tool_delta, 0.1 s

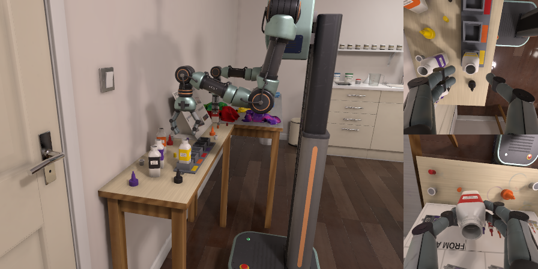R 96 376 1842, 0 100 0, -10 0 -99, 40, tips 0 -28 145, 12 28 146, -12 28 146. L -63 339 1192, 0 100 0, 97 0 -24, 56, tips 0 37 145, 12 -36 147, -12 -36 147. Base. Camera 513, 1 28 96, 100 -2 0

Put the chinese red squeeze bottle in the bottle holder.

R485474485500500512485t500530487i500475492m500475492 L500500500500500500501t500501500i500500500m500500500 B500500500
